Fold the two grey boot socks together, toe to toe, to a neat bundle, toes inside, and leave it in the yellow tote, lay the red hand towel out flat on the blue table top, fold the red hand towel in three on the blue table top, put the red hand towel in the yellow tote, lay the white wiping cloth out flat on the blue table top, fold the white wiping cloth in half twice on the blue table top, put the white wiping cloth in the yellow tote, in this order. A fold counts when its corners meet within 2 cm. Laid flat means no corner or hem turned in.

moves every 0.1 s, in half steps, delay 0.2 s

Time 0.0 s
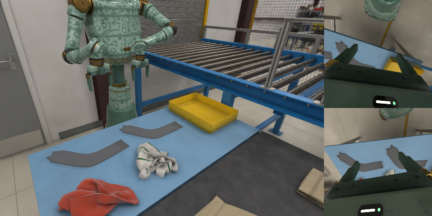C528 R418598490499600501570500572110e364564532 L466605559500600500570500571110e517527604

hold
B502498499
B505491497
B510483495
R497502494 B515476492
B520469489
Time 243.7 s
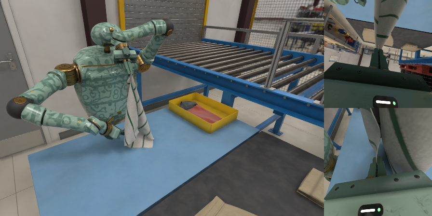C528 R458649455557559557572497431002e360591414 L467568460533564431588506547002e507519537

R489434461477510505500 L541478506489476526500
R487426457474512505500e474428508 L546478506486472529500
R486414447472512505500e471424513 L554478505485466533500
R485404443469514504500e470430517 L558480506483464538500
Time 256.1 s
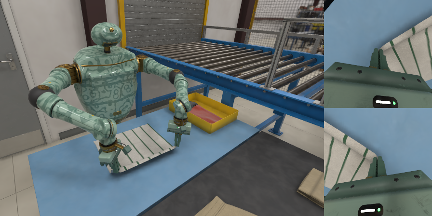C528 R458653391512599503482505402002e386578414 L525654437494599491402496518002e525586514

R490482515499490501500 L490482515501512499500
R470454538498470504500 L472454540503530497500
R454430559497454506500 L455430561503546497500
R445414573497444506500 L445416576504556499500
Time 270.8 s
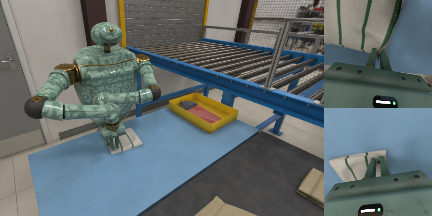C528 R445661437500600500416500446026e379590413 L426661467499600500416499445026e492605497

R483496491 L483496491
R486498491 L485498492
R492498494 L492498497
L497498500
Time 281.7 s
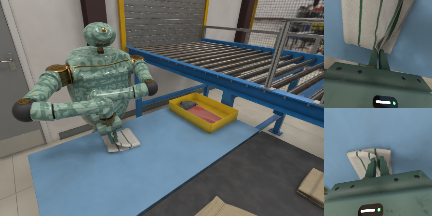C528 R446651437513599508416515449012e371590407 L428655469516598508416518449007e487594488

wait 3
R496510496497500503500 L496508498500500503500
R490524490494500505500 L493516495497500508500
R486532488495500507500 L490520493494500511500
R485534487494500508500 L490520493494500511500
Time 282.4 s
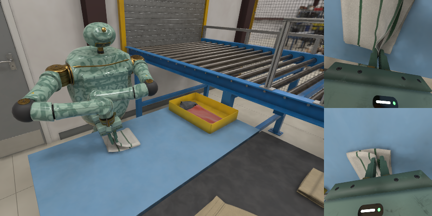C528 R445652437512599507415514448012e372590407 L428656469515598508416517449007e487595488

R488530487494500508500 L489520494495500510500
R490522490497500506510 L490516495495500510506
R493512495498500504500 L496508498
R497504500
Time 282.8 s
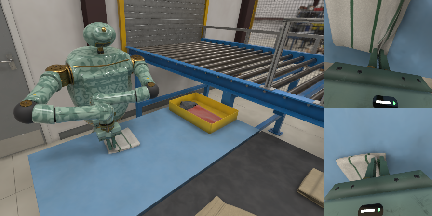C528 R442659434506600503415507448012e372592408 L426661467507600505415509448007e489600490

hold
hold
R500498500500500500491 L500500500
hold
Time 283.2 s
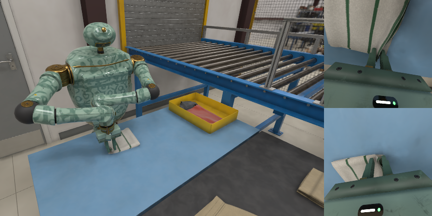C528 R442661433504600503415505448022e373593408 L425662467505600503415506448013e490601491

hold
R499500501500500500520 L499498501500500500521
R493500498 L492498497
R486498494500500500512 L485498492500500500513
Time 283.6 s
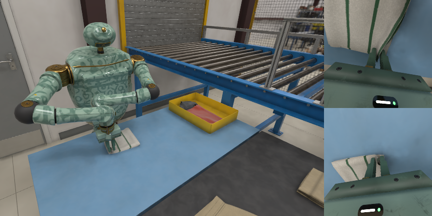C528 R442661433504600503415505448015e373593408 L425662467505600503415506448015e490601491

R482496489 L483498491
R483496491 L483496491
R490498495
hold
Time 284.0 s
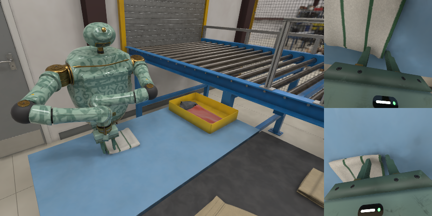C528 R439660431504600503415505448041e370592407 L422661465505600504415506448042e487601490

L500500500
hold
R500494500 L500494503
R501470501 L510466510
R503446503 L526440522499500501500
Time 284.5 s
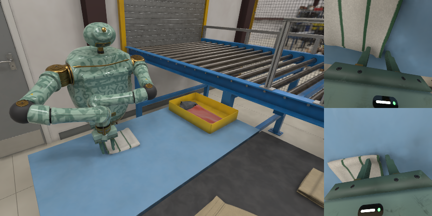C528 R438660431504600503415505448041e368592407 L422661464505600504415506448042e486601490

R504456504499500501500 L556454546
R505480506497500503503 L582480568497500503500e594500552
R508492506497502503500 L596492577498500504500e606508571
R510492507497502503500 L600494579500500503503e604500583
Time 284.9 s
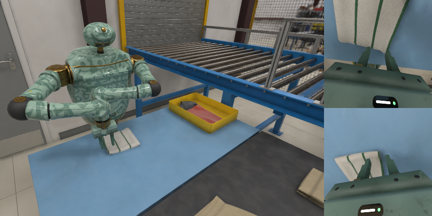C528 R438652431504600502415505448041e369588407 L428652470504600502415505448042e494596492

R502492514498500504500 L602494569500500503500
R493494525498500504500 L604494551500500503500
R477496551 L603496500
R460498572 L600498449
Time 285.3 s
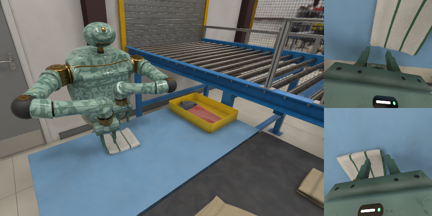C528 R440650433501600501414501448044e372586407 L450651486501600500414501448045e518596510

R450500582 L592498420500500500500
R451500586 L584498411
R471504592500500503500 L570502411499500501500
R496508596498500504500 L547508415
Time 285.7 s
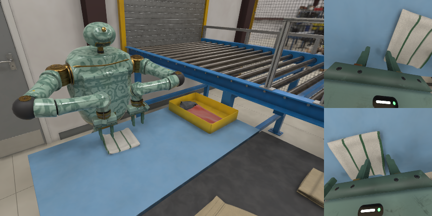C528 R432650447501600500414500449044e373588407 L472650478500600500414500448045e528591524

R531512586497500506500 L510514434497500503500
R561518575497500506500 L475518455494500505500
R575518569497500506500 L459520467494500505500
R575518564497500506500 L457518471494500505500
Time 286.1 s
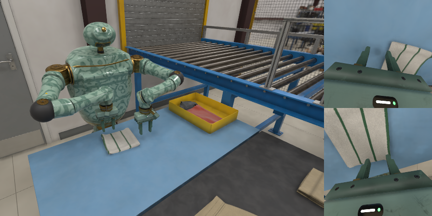C528 R432652467498600498414497449044e390592411 L482652460498600500414498449045e525591519

R566516553498500504500 L461516476494500505500
R552512542500500503500 L468512480496500504500
R530506524 L481506491
R510500507499500499500
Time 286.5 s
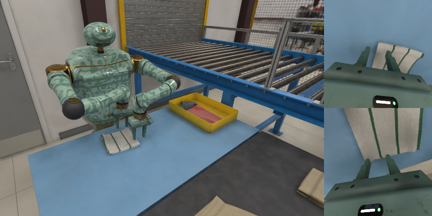C528 R448656481493600495414491449044e412596424 L473656453493600496415492449045e520595513

L499500499
hold
hold
hold
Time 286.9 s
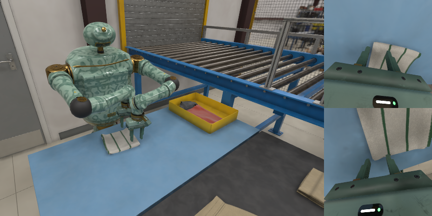C528 R452657484492600495414491449044e416596427 L471657452492600495415491449045e519597512

R500514500501500501503 L500512500
R503538497503500500500 L501538499
R504546496 L501548499
R501536499 L500540500
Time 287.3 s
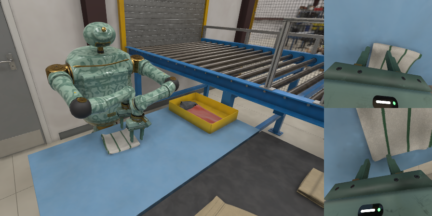C528 R452659484492600495414491449047e416597427 L471659452492600495415491449045e519597512

R500524503 L499524501
R499520501 L499520501
R499514501 L499514501501500501500
R499510501 L499510501
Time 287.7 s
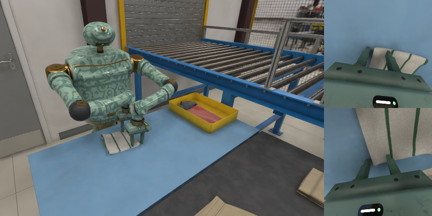C528 R453664484494600496414493449046e415601428 L471665451494600495415492449046e517601512

R497508500500500503489 L497508500498500504490
R493506498 L494508497
R492504497497500506477 L490506495497502506481
R490504495495498507500 L487506495497500508500
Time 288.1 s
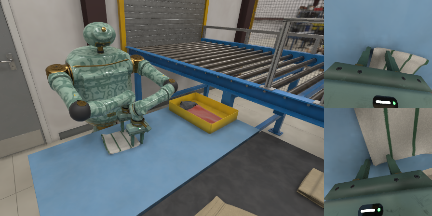C528 R453664484493600496414492449037e414601427 L471665451494600496415492449037e517601511

R493506495497500506490 L492506497495500510490
R493504495497500506490 L490506495495500507500
R489506494498500504491 L489506494498500504492
R489506494500500503492 L486506494498500504492
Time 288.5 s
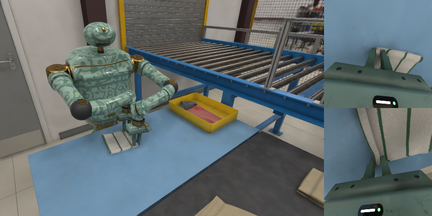C528 R451664483489599494415487449017e416600428 L470665451489599493415487449016e517602513

R492506494500500500493 L490506495499500501493
R494506497500500500493 L493506498500500500494
R496506498500500500493 L496506498500500500494
hold
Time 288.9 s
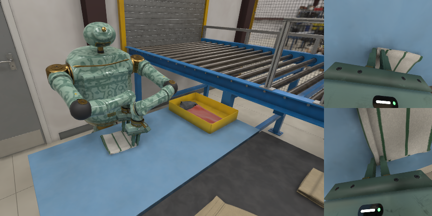C528 R450664482488599493415486449012e415599428 L468665450488599493415486449012e517603512

hold
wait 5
R488476492 L487476495
R476448486 L478448488
R472434485 L474434486
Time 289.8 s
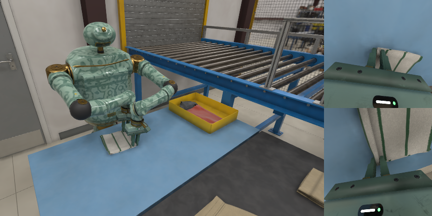C528 R449664482488599493415486449012e415599428 L468664450487599493415485449012e517603512

R476436486 L476436489
R488462492 L486460494
R496488498500500503500
L500500500500502500490
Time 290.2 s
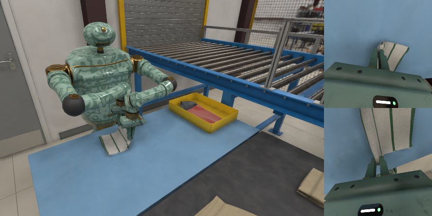C528 R444650479489599493415487449012e412591423 L463651447488599492415485449006e515596507

hold
L499498501500500500500
hold
L500500500
hold
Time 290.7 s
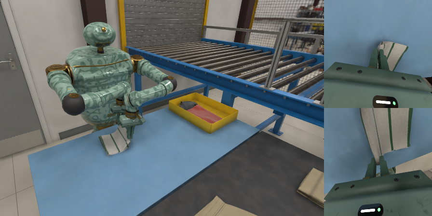C528 R444650479487599493415486449012e412590422 L463651447488599493415486449005e515595507

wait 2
R495490494 L495488494500498500500
R489476488499498499500 L491474487
R481460477497496500500 L487458480497496500500
R476446468497494500500 L483444472496494498500
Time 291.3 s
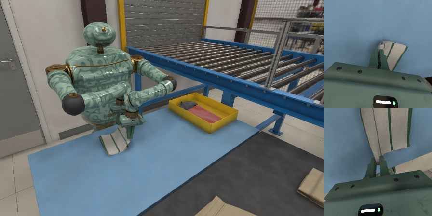C528 R444649478487599493415486449012e411589422 L462650446487599493415485449005e514594506

R475430455497492500500 L482428462496490498500
R473418441494488500500 L486416453496486498500
R481416430492482500500 L499412446493482498500
R493418422490476501500 L513414444490478498500
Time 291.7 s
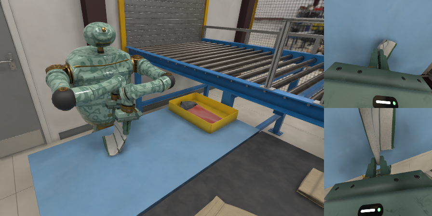C528 R439637471489599491418486445012e404579417 L459638440488599490418485445005e511587501

R508424414487472501500 L532422440487472498500
R519432409484468501500 L548430440486466499500
R535442405484464501500 L562442440484464501500
R546450403484462504500 L573452441483462502500
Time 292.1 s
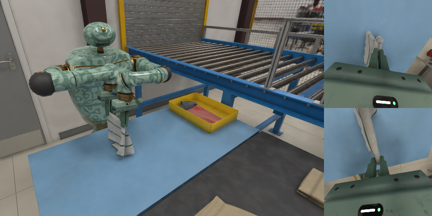C528 R437619454492598482428482433012e391562413 L462619427492598482428482433004e505575497

R553460399481462504500 L580460442481460504500
R559468399480460505500 L584468447480460505500
R565474402479460506500 L584476449480460505500e503510500
R569480404479460506500 L584482452480460508500
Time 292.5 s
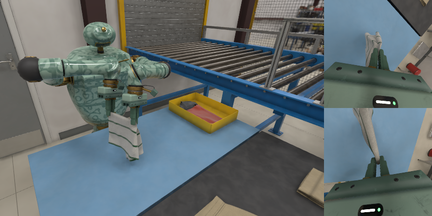C528 R446608432497595470450472418012e385550415 L478608413497595469451472418004e504571496

R569486406480462508500 L581488455480462508500
R564490413480466508500 L575490460480466508500
R555492430483470508500 L562494470483472508500
R545494445487476507500 L549496476487478507500
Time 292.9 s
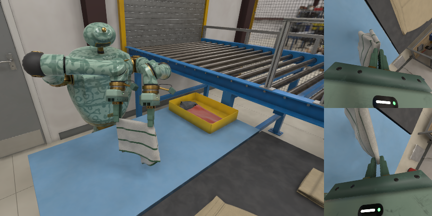C528 R461604410502590456478458412012e389547418 L496604402503590456479458412004e504572496

R533498462490484504500 L535496484490484504500
R521500475491490503500 L520498489494490503500
R510500490 L510498496496494501500
R503498497
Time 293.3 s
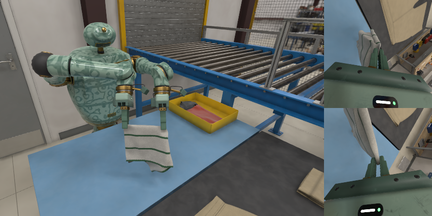C528 R471602397506586449496449414011e395548420 L508603397506585448497448414004e503573495

hold
hold
hold
B500501503
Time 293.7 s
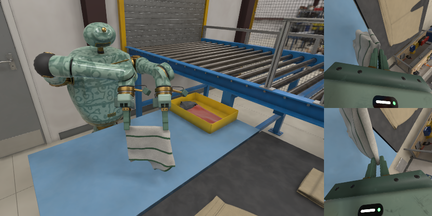C528 R472602396507584447499447415011e396548420 L509602396507584447499447415004e504574496

B502505512
B504510524
L506500503 B505515536
B507520547
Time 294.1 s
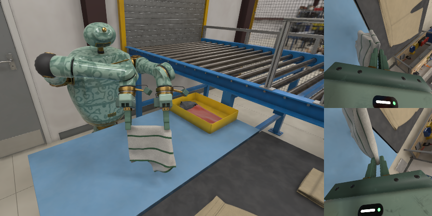C528 R475602397508585447500447415011e399548420 L512602398509584447500447415004e505574498

B508524556
B509528564
B510530569
B510532573
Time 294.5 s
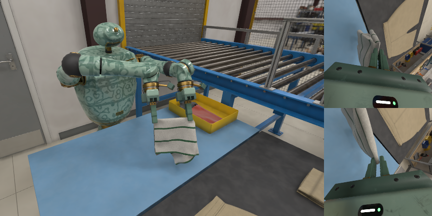C528 R503602412515585449512447416011e424548425 L539603419516584449512447416004e518574516

B510532575
B510531573
B509530570
B509528564
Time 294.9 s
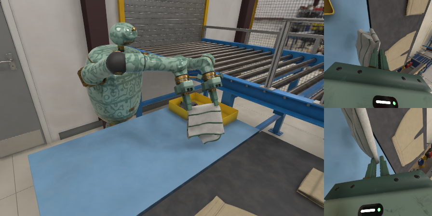C528 R542602445526585453530447421011e463548439 L576603459526584453531447421004e534574549

B508525556
B507521547
B506515537
B504510525
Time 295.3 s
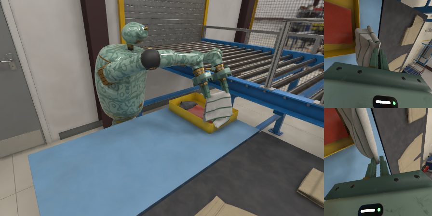C528 R570602481534585459545447428011e493548459 L601603501535584459546447429004e541574581

B502505512
hold
hold
hold
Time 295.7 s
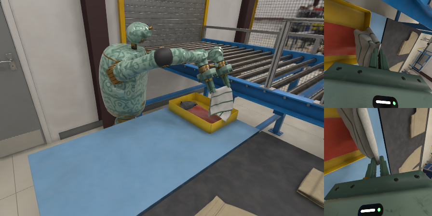C528 R579602496538584462551447432011e504548469 L608603519538584462551447433004e542574594

hold
hold
hold
hold
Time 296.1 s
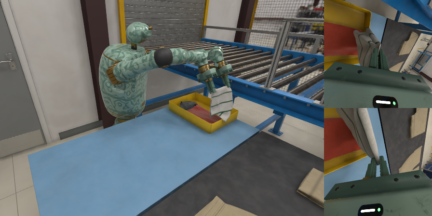C528 R579602496538585462551447432011e504548469 L608603519538584463551447433004e542574594

hold
hold
hold
hold
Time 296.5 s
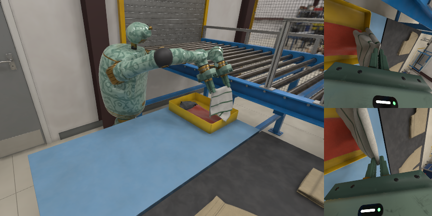C528 R579602496538585462551447432011e504548469 L608603519538584463551447433004e542574594

hold
hold
hold
hold
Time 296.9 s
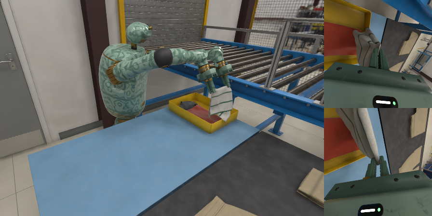C528 R579602496538585462551447432011e504548469 L608603519538584463551447433004e542574594

hold
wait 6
R499496501 L499496501
R497486503 L497486503
R494472505501502501500 L494470505501502501500
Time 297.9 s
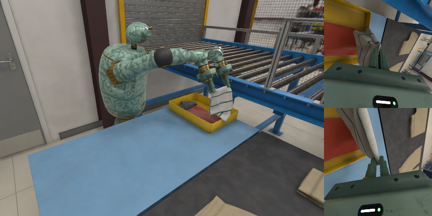C528 R579602496538585462551447432011e504548469 L608603519538584463551447433004e542574594

R488454514504504502500 L490452510504504502500
R482440525507506502500 L485438516507506502500
R472430540510508502500 L479430528511508503500
R463428554514514503500 L473426539515512505500
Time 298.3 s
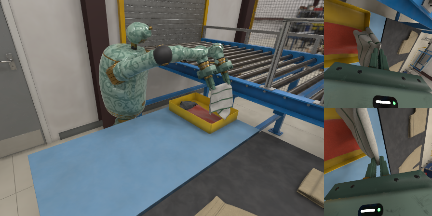C528 R578596497537585463550448431011e503545470 L607597520537585463551448431004e542570594

R455436569518518505500 L466434548520518506500
R447448584522522507500 L461448555522522507500
R444464593525526507500 L458464561524526508500
R442478600527528508500 L455476566526528511500
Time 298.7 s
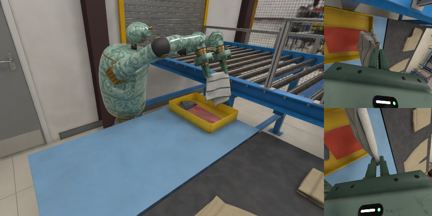C528 R570581509532590470544458421011e501537476 L601581528532590470544458421004e540558596

R442488600525528509500 L456486568526528511500
R448494594522526509500 L459492562524526511500
R457496580519522509500 L465496554519522509500
R466498564515518508500 L471500543515518508500
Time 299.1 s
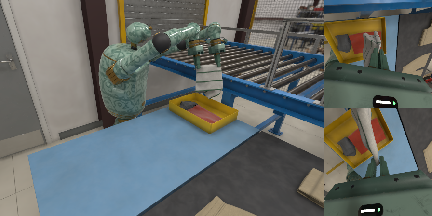C528 R557575531521596482528476407011e501534484 L592575542521596482529476407004e539550604

R476500544510512505500 L482500530511512506500
R485500528506508503500 L488500519507508505500
R491500514 L493498510
R498500504501500501500
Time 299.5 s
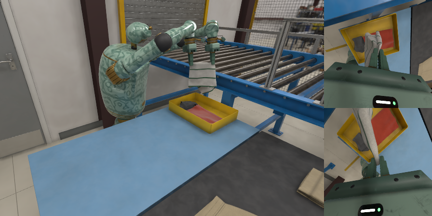C528 R550575545514599490516488402011e503535491 L586575552514599490516488402004e539547611

L499500499501500501500
R499498499 L499500499
hold
hold
